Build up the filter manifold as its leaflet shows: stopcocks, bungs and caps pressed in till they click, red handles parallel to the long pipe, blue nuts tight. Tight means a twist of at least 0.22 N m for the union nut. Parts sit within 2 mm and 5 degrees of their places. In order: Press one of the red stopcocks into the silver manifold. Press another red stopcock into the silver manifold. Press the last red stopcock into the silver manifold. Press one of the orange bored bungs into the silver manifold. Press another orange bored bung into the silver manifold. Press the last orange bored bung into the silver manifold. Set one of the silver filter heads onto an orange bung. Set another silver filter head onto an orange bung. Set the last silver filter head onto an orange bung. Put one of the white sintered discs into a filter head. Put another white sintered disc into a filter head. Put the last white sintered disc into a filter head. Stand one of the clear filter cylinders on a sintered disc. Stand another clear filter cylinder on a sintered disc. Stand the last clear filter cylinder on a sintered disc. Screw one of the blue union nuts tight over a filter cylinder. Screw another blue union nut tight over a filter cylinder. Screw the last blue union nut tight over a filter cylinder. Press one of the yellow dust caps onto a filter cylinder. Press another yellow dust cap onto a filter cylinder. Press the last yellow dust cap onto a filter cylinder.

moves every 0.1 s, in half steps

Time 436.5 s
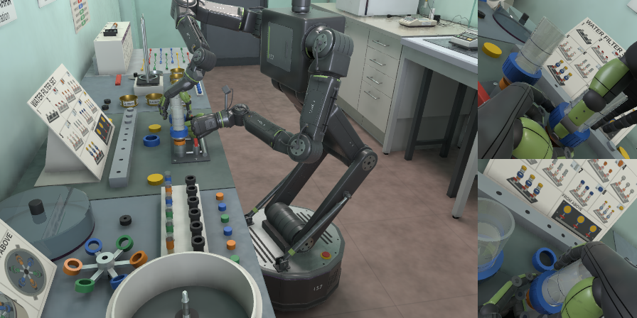C528 R451632577500600500401500483067t515506624i521588626m504588626r488588622l473589609e453549646 L452638577412521542543500590028t515481624i515421626m506455563r490457556l478458551e558639527

R502498499500396500500
R502498499500396500500e506486580
R501496497498402501500
R501496497498416501500e512468530 Lt500483497
R501498497499432498500
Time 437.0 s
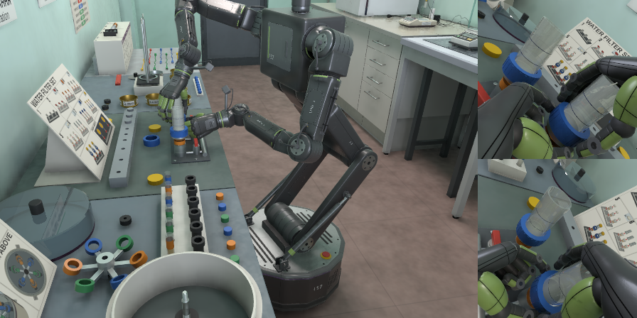C528 R451633577500600500455500411067t515506624i521588626m504588626r488588622l473589609e454543663 L452638577412521542543500590028t515481624i515421626m506455563r490457556l478458551e558639527

R503498497501438497500
R501496497500454500500e520442453
R497494497499472503500e505490490
R499498498498478501500e490526520
R503500501500476500500
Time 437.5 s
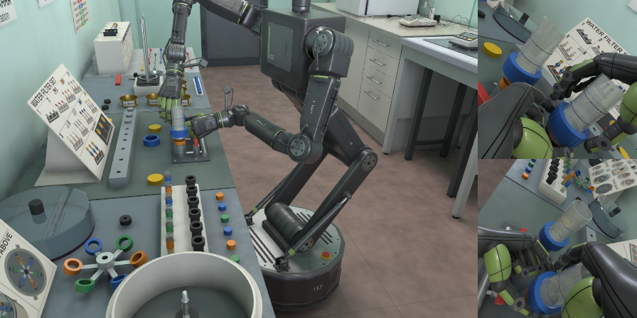C528 R451632576500600500493500400067t515506624i521588626m504588626r488588622l473589609e457535658 L452638577412521542543500590028t514481624i515421626m506455563r490457556l478458551e558639527

R503498501500476500500
R503498501500476500500
R503498501500476500500
R504500501500476500500
R502500499500470500500
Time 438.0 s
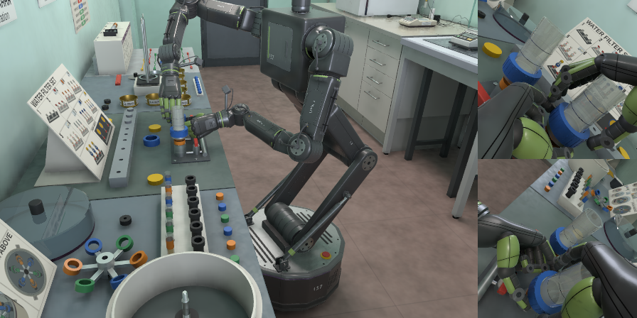C528 R451632577500600500513500401067t515506624i521588626m504588626r488588622l473589609e453550667 L452638577412521542543500590028t514481624i515421626m506455563r490457556l478458551e558639527

R502500499502450499500i500500499
R504498501502430499500e489558480
R504498501500414500500
R506498498501402502500m501500499e492534433
R506500500501396502500 Le497498499
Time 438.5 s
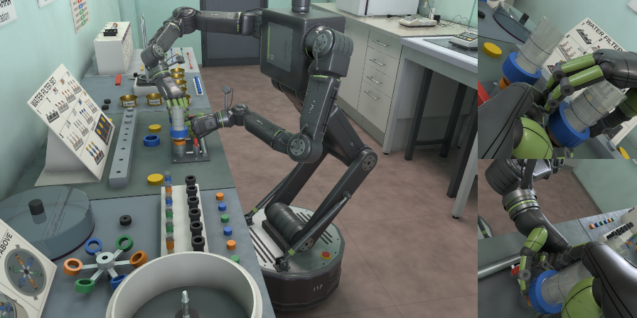C528 R451632577500600500575500434067t515506624i521587625m504588626r488588622l473589609e450564659 L452638577412521542543500590028t514481624i515421626m506455563r490457556l478458551e557639527

R506498500500394500500i500500501
R504498501502394499500r500502500
R504500501503394501500e512508399 Lt502483497
R503498501501394504500e519490407
R501498504501394504500
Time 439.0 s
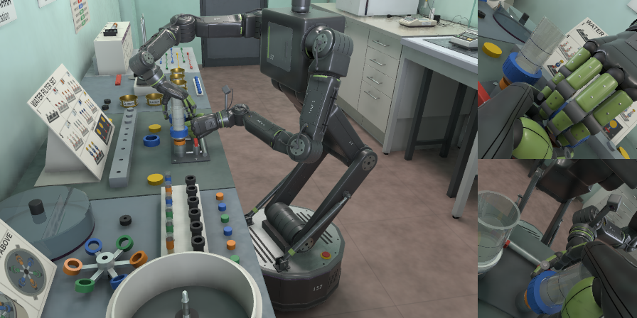C528 R452632577501600499596499528067t515506624i521588626m504588625r488589622l473589609e453566634 L452638577412521542543500590028t514482625i515421626m506455563r490457556l478458551e557638527

R501496504503394503500e523486431
R501498502503394503500
R499496503501418504500e514480461
R499496503501462504500
hold
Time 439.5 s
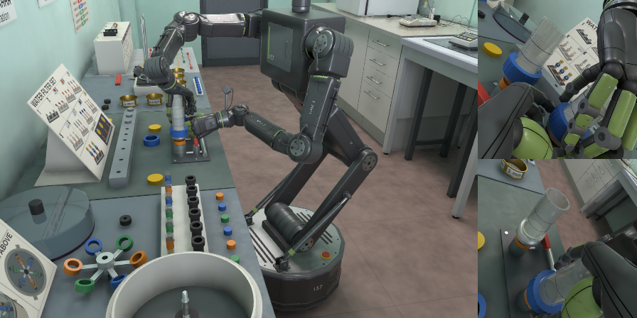C528 R452632577501600500549500587067t515506624i521587626m504588625r488589622l473589609e457563623 L452638577412521542543500590028t514482625i515421626m506455563r490457556l478458551e557639527

hold
hold
hold
Rt500505500i500497500m500495501r500495500l500497500
Rl500497500
Ri500497500m500495501r500495500l500498500
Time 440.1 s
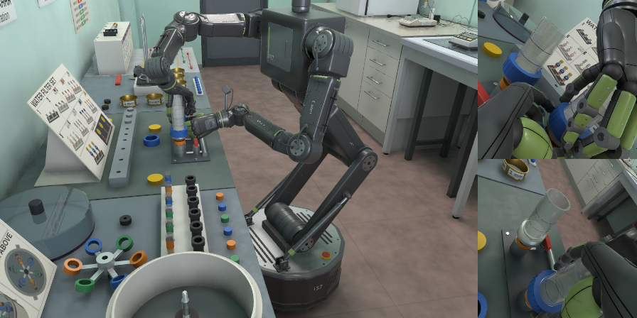C528 R452632577500600500549500587061t515509624i521585626m504584626r488585622l473585610e457562623 L452638577412521542543500590028t514482625i515421626m506455563r490457556l478458551e557639527

Rt500499500i500497500m500495500r500495500l499501499
Ri500496500m500494500r500495500l499503498
Ri500496500m500494500r500495500l499506498
Ri500496500m499494500r500495500l499508498
Ri500495500m499499500r500495500
